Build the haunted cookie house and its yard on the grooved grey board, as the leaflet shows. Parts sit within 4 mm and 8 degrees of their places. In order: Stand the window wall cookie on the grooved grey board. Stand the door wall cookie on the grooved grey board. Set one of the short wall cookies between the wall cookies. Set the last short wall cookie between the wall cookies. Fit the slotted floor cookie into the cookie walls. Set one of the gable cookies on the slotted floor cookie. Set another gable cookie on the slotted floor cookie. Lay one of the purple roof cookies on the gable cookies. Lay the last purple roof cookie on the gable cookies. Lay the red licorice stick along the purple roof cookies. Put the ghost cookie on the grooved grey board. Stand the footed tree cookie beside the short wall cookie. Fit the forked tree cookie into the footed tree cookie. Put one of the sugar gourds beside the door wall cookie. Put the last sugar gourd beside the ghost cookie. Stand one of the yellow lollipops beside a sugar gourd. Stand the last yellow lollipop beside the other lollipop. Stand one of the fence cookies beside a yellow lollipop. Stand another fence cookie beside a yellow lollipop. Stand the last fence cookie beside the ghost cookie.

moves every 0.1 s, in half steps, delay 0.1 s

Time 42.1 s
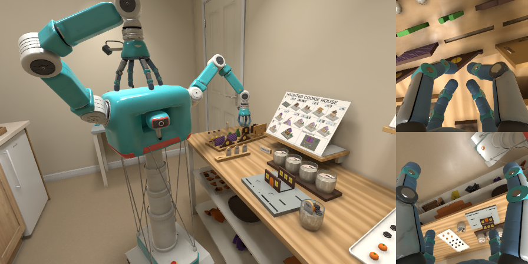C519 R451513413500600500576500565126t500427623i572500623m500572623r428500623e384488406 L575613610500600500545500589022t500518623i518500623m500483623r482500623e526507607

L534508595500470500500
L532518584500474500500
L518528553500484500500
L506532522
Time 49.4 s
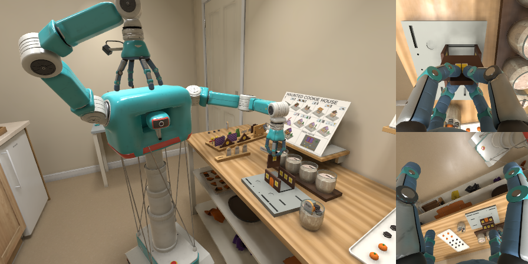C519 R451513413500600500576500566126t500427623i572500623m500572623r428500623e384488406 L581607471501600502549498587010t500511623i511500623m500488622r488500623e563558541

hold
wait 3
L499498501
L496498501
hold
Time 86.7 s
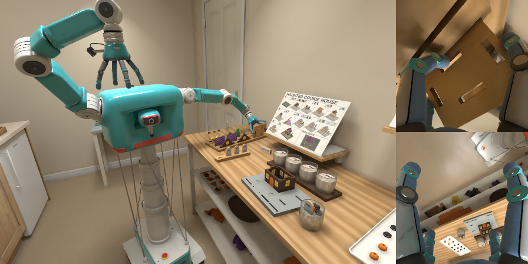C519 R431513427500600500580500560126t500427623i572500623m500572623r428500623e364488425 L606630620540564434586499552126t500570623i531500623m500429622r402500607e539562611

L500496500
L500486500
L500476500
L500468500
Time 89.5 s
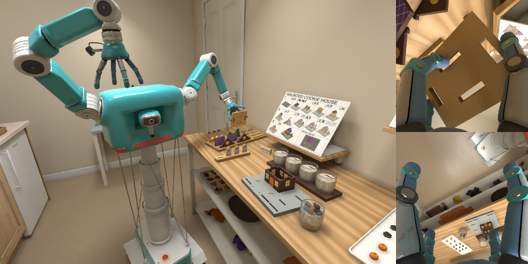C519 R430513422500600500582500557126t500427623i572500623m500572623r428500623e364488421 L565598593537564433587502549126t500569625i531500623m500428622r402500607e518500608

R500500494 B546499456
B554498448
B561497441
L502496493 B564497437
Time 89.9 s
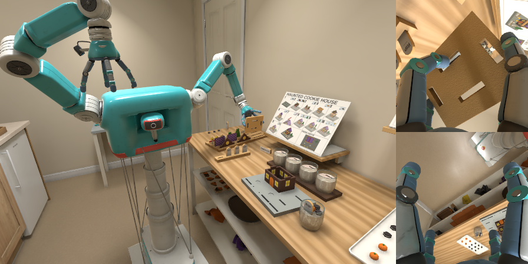C519 R428513402500600500589500546126t500427623i572500623m500572623r428500623e361488410 L585598552528564428593502537126t500569625i531500623m500428622r402500607e539500574

B566497435
B568495436
B567494442
B561494447
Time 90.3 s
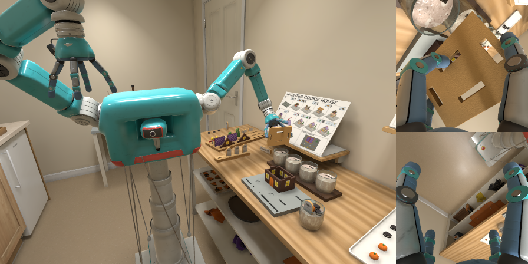C519 R419513377500600500596500527126t500427623i572500623m500572623r428500623e355488399 L602598493513564425598502518126t500569625i531500623m500428622r402500607e562500524

L498498504 B556494455
B549492471
B540492484
R499498501 L498496504 B530491493
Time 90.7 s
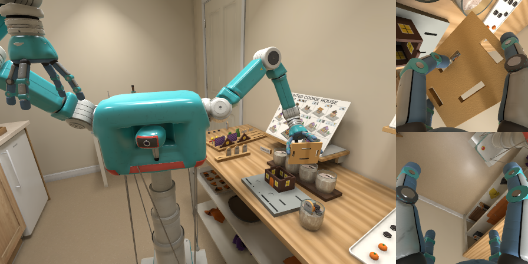C519 R408513360500600500599500512126t500427623i572500623m500572623r428500623e349488393 L608598446501564424600502502126t500569625i531500623m500428622r402500607e573500484

B519490504
B509490515
hold
hold
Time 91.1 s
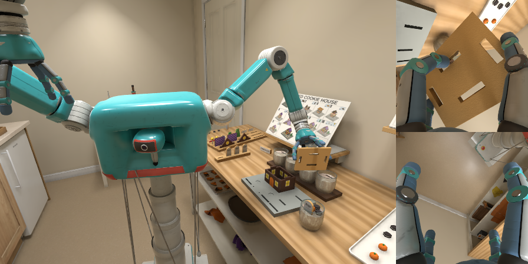C519 R409513356500600500599500512126t500427623i572500623m500572623r428500623e350488387 L609598444501564423600502503126t500569625i531500623m500428622r402500607e573500480

hold
hold
L499478501500498503500 B500500500
L497460505504496507500
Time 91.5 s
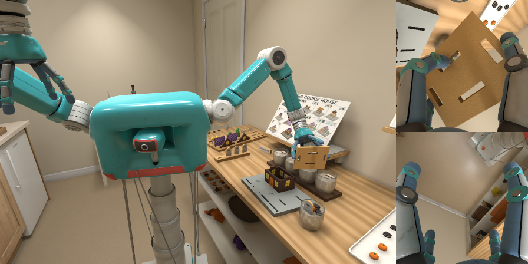C519 R410513356500600500599500512126t500427623i572500623m500572623r428500623e350488387 L609596444501564423600502504126t500569625i531500623m500428622r402500607e572499481

L492466509506492516500
L490484507510488526500
L489498502511486530500
L488502505511486530500
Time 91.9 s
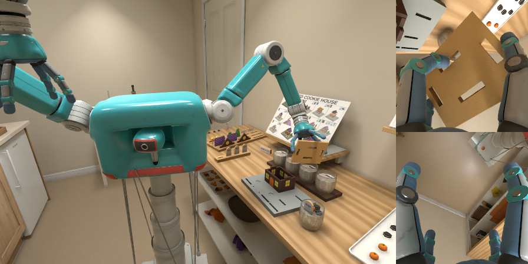C519 R410513356500600500599500512126t500427623i572500623m500572623r428500623e350488387 L607592446497569428598518513126t500569625i531500623m500428622r402500607e570494477

R498496504 L487502509511486530500
L488502511514484531500
L488504508514484531500
L488504508514484528500
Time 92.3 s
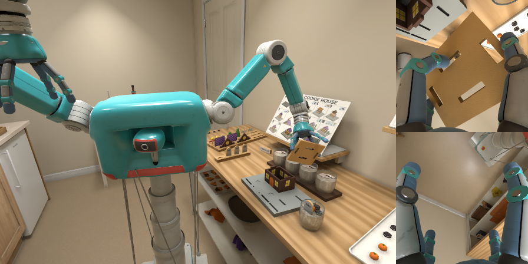C519 R409513356500600500599500512126t500427623i572500623m500572623r428500623e350488387 L604593447488574434589538526126t500569625i531500623m500428622r402500607e571494472

L488502508514482528500
L488502508514482528500
L488504508517482528500
L490504509517482528500
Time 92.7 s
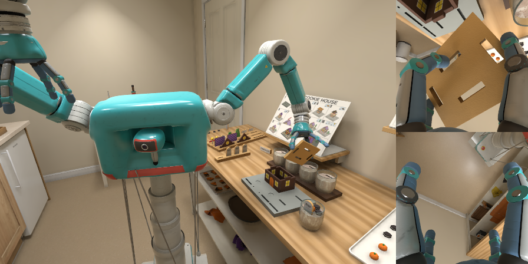C519 R409513356500600500599500512126t500427623i572500623m500572623r428500623e350488387 L601595449481578440575551543126t500569625i531500623m500428622r402500607e572493468

L488502508516482526500
L488502508517482525500
L487504509518482526500
L488504508518482526500
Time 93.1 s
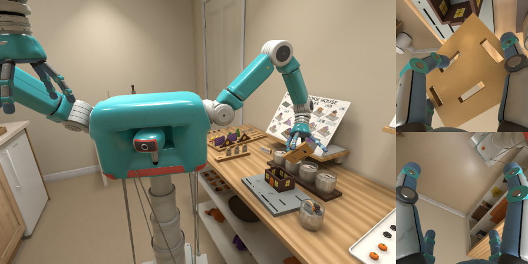C519 R409513356500600500599500512126t500427623i572500623m500572623r428500623e350488387 L598596451473581447557557559126t500569625i531500623m500428622r402500607e573494463

L488504508519482524500
L488502508520480522500
L488502508520480522500
L488502508520482522500
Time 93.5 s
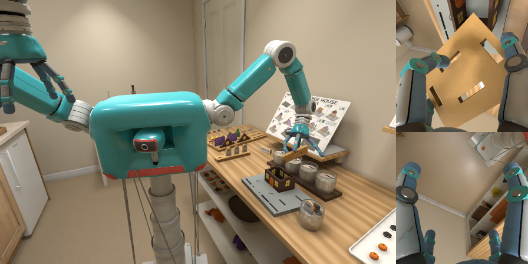C519 R409513356500600500599500512126t500427623i572500623m500572623r428500623e350488387 L596597452466583455537556574126t500569625i531500623m500428622r402500607e574495459

L490504509520482522500
L490504509521480524500
L488504508522480521500
L487504509522482521500
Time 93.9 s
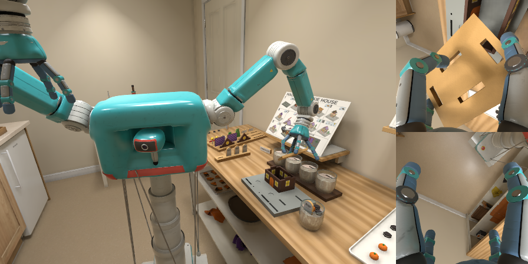C519 R409513356500600500599500512126t500427623i572500623m500572623r428500623e350488387 L593598454458583462517548586126t500569625i531500623m500428622r402500607e576496456

L487502509523480520500
L488502511523480520500
L488502508523482520500
L488504508524482518500
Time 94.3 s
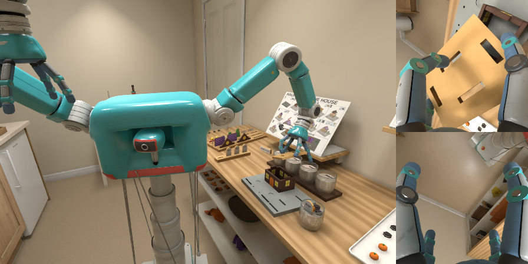C519 R409513356500600500599500512126t500427623i572500623m500572623r428500623e350488387 L590599456451582470497533594126t500569625i531500623m500428622r402500607e577498453

L490504509526480517500
L488506508524480518500
L488520508524482518500
L488538508526482517500
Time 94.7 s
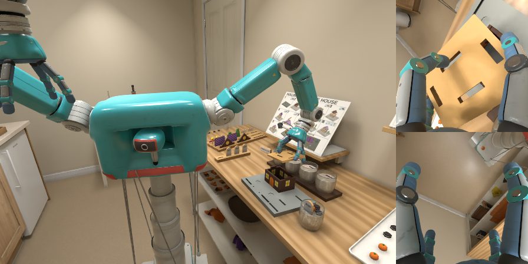C519 R409513356500600500599500512126t500427623i572500623m500572623r428500623e350488387 L588602458443579478480513597126t500569625i531500623m500428622r402500607e579501451

R501498501 L491562508521486511500
L494580505515490508500
L497570503
L500548500t500502498
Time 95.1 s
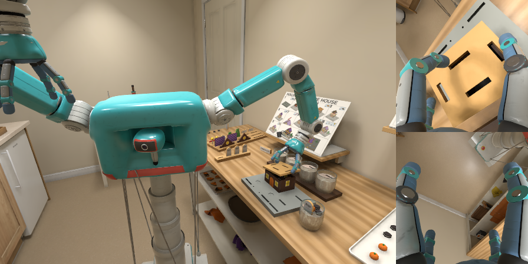C519 R410513356500600500599500512126t500427623i572500623m500572623r428500623e350488387 L586617459439578483472500596121t500566626i531500623m500432623r402500607e586512455

L500522500500500500500
Lt500502497
Lt500500498
L501502501
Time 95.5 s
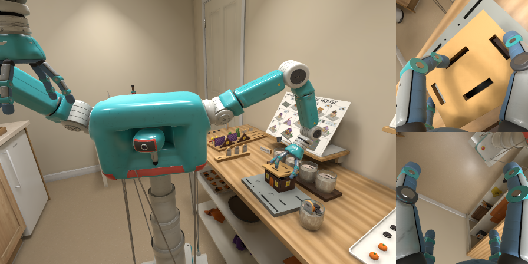C519 R409513356500600500599500512126t500427623i572500623m500572623r428500623e350488387 L586620459439577483472498596125t500572621i531500623m500433623r402500607e587514456

Lt500497501
Lt500493504
Lt500491505
Lt500491504
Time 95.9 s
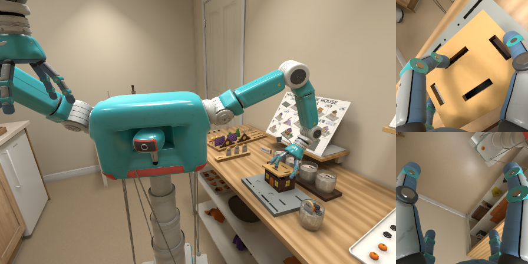C519 R409513356500600500599500512126t500427623i572500623m500572623r428500623e350488387 L586619459439577484472498596124t500570623i531500623m500433623r402500607e587514456

Lt500490504
Lt500492503
Lt500494503
Lt500499501
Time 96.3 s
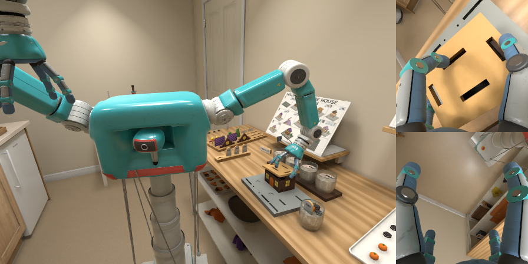C519 R409513356500600500599500512126t500427623i572500623m500572623r428500623e350488387 L586619459439577484472497596120t500567625i531500623m500433623r402500607e587514456

Lt500503499
Lt500507497
Lt500507496
Lt500505496
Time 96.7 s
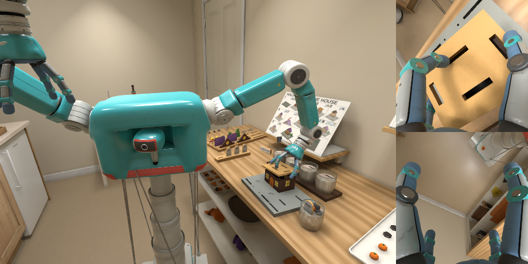C519 R409513356500600500599500512126t500427623i572500623m500572623r428500623e350488387 L586620459439578484472498596126t500575622i531500623m500433623r402500607e587514456

Lt500501498
Lt500494501
Lt500493503
hold
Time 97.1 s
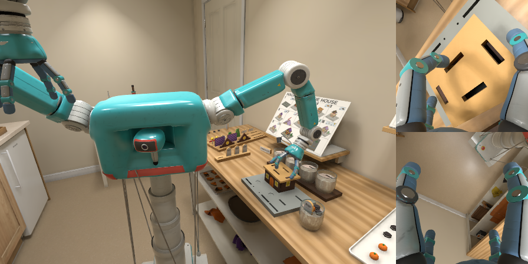C519 R409513356500600500599500512126t500427623i572500623m500572623r428500623e350488387 L586620459439578483472500596125t500572621i531500623m500433623r402500607e587514456

hold
L500494503503500500500
L500492503506500500500
L500496503508500500500
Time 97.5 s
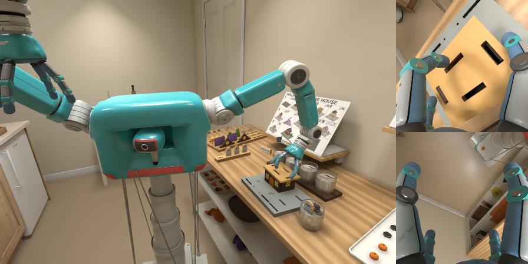C519 R409513356500600500599500512126t500427623i572500623m500572623r428500623e350488387 L586619459439578484472498596123t500570623i531500623m500433623r402500607e587513456

L500502506510500502500
L500504506510500502500
L501504504508500500500
hold
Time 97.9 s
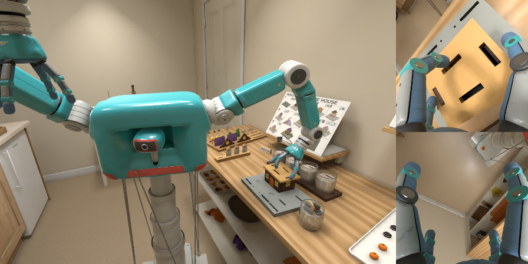C519 R409513356500600500599500512126t500427623i572500623m500572623r428500623e350488387 L586620460438578489472491596124t500570623i531500623m500432623r402500607e587514456

hold
hold
L500498503499498499500
L500498503496498498500
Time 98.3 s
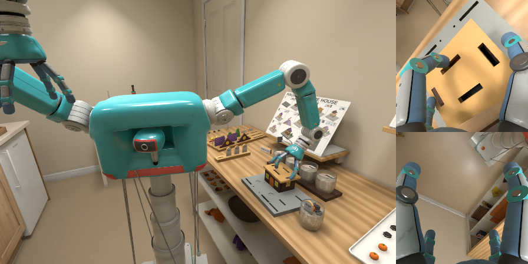C519 R409513356500600500599500512126t500427623i572500623m500572623r428500623e350488387 L586620460439578489472492596124t500570623i531500623m500432623r402500607e587514456

L500500503494500500500
L500502503493500498500m500502501
L499502501492498497500m500503501
L500502500493498498500
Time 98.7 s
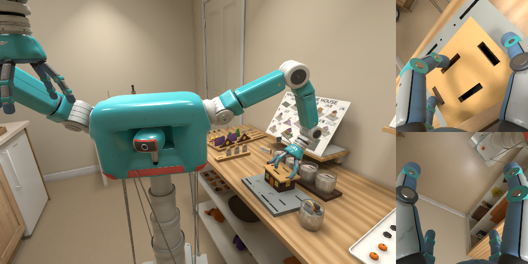C519 R409513356500600500599500512126t500427623i572500623m500572623r428500623e350488387 L586621460440579484471498596122t500570623i531500623m500434623r402500607e587514456

Lm500503500
Lm500503500
Lm500503500
L499498501
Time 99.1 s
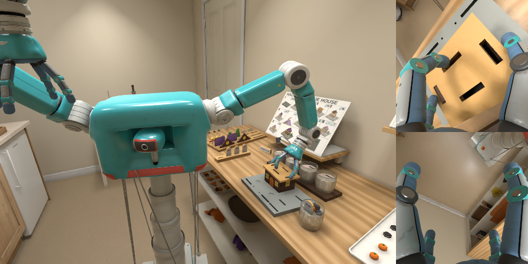C519 R409513356500600500599500512126t500427623i572500623m500572623r428500623e350488387 L586621460440578483471499596119t500570623i531500623m500437623r402500607e588514457

L499500501
L499504501
L500506500
L500504500500500500500
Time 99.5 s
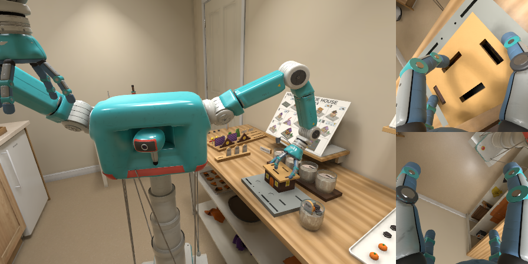C519 R409513356500600500599500512126t500427623i572500623m500572623r428500623e350488387 L586621460440578482471499596120t500570623i531500623m500436623r402500607e588515457

hold
hold
L500500503
L500498503500500500500
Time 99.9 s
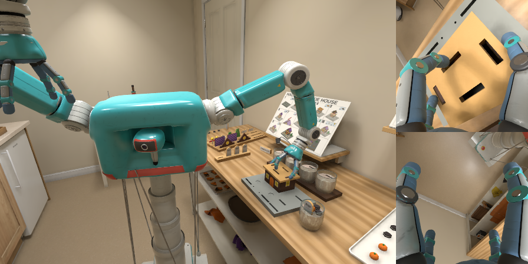C519 R409513356500600500599500512126t500427623i572500623m500572623r428500623e350488387 L586621460441578482471500596120t500570623i531500623m500436623r402500607e588515457

hold
hold
Lt500506499m500500501
Lm500497500
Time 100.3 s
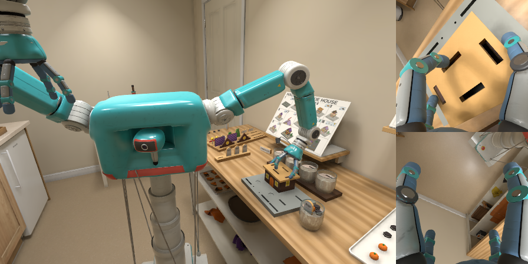C519 R409513356500600500599500512126t500427623i572500623m500572623r428500623e350488387 L586621460441578482471501596121t500571623i531500623m500436623r402500607e588515457

Lt500507498m500497500
Lt500506498m500496500
Lt500504498m500497500
Lm500497500
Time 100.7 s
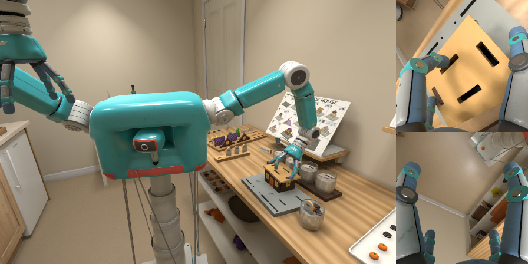C519 R409513356500600500599500512126t500427623i572500623m500572623r428500623e350488387 L586621460441578482471501596126t500580620i531500623m500431623r402500607e588515457

Lm500496500
Lm500496499
Lm500495498
Lm500493497
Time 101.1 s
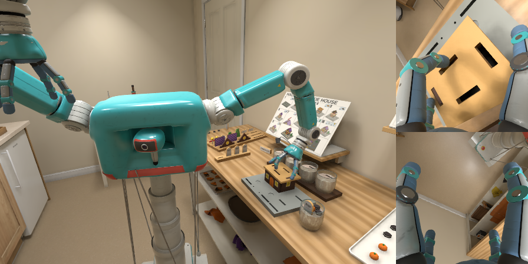C519 R409513356500600500599500512126t500427623i572500623m500572623r428500623e350488387 L586621460441578482471500596126t500580620i531500623m500427622r402500607e588515457

Lm500493497
hold
Lt500499501m500499500
L499498499503500500500t500498501m500501501
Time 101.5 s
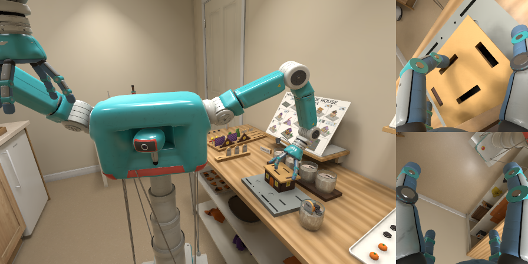C519 R409513356500600500599500512126t500427623i572500623m500572623r428500623e350488387 L586621460441578482471500596126t500580620i531500623m500420620r402500607e588515457

L500500497504500502500
L502500496504500502500
L502500496506500500500
L500498497506500500500
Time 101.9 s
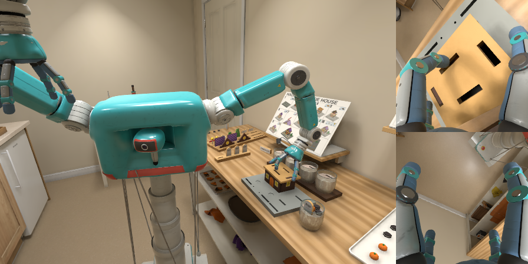C519 R409513356500600500599500512126t500427623i572500623m500572623r428500623e350488387 L586622459440579485471496596126t500578621i531500623m500422621r402500607e588515457

L500498497505498503500
L500498497505498503500
L500500497506500500500
L502500496506500500500
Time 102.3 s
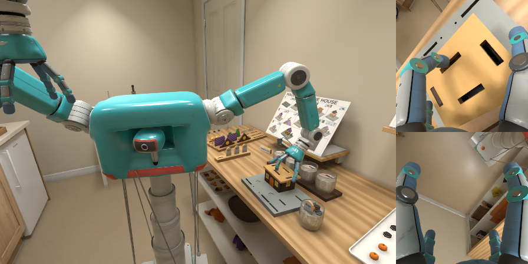C519 R409513356500600500599500512126t500427623i572500623m500572623r428500623e350488387 L586622459439578488471492595126t500578621i531500623m500422621r402500607e588515456

L500498497
hold
L500498500
hold
hold
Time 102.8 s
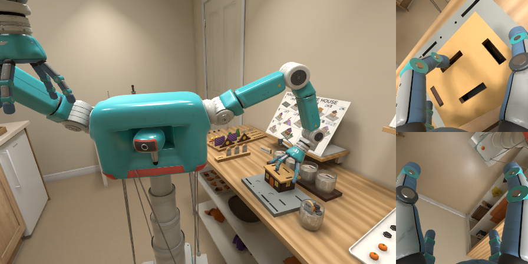C519 R409513356500600500599500512126t500427623i572500623m500572623r428500623e350488387 L586622458439578489470490595126t500578621i531500623m500422621r402500607e588515456

Lt500491503m500504501
hold
Lt500493502m500504501
Lm500504501
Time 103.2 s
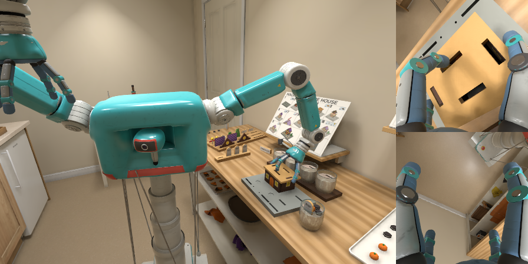C519 R409513356500600500599500512126t500427623i572500623m500572623r428500623e350488387 L586622458439578489470490595126t500570623i531500623m500426622r402500607e588515456

Lt500498500m500505501
Lt500498500m500505501
Lt500497500m500505501
Lt500496501m500507502
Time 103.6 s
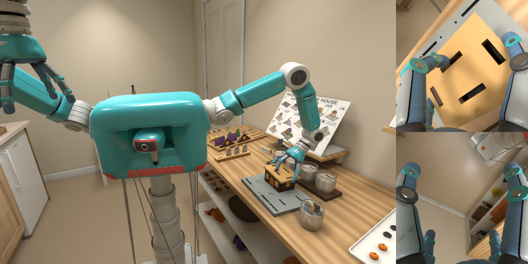C519 R409513356500600500599500512126t500427623i572500623m500572623r428500623e350488387 L586622458439578489470491595126t500570623i531500623m500429622r402500607e588515456

Lm500508502
Lt500495502m500510502
Lt500495503m500511503
Lt500494503m500512503
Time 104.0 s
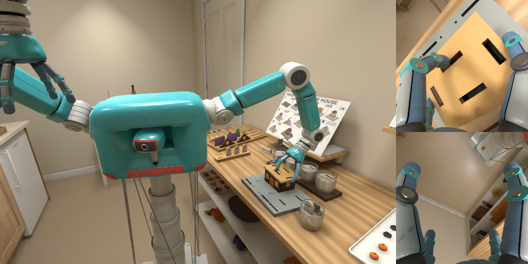C519 R409513356500600500599500512126t500427623i572500623m500572623r428500623e350488387 L586622458439578489470491595126t500571623i531500623m500431622r402500607e588515456

hold
L499496501
L500494503
L498496504
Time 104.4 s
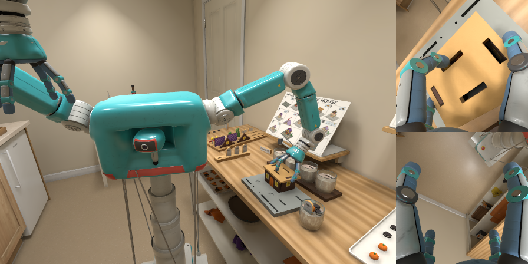C519 R409513356500600500599500512126t500427623i572500623m500572623r428500623e350488387 L586622458439578489471490595126t500571623i531500623m500431623r402500607e588515456

L498496507
L498498507
L498498507
hold
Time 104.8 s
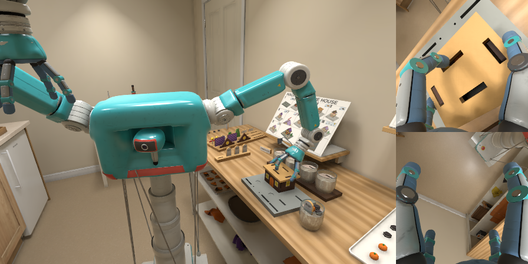C519 R409513356500600500599500512126t500427623i572500623m500572623r428500623e350488387 L586622459439578489470491595126t500571623i531500623m500431623r402500607e588515456

hold
L499496501
hold
hold
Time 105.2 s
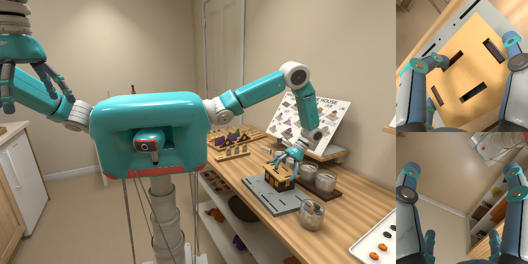C519 R409513356500600500599500512126t500427623i572500623m500572623r428500623e350488387 L586622460439578489470491595126t500571623i531500623m500431623r402500607e588515456

L500498500
hold
L500500500497500500500
hold
